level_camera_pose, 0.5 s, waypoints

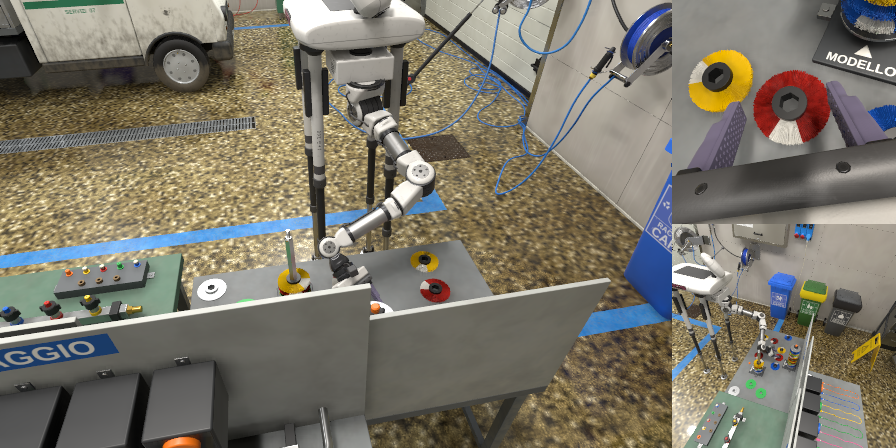R 82 995 776, 54 62 -56, -73 1 -69, 72. Base. Camera 1079, -1 65 76, 100 2 0
R520749444554562444427501431072 B500500500

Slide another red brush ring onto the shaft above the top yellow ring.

R522751442555562444428501430072
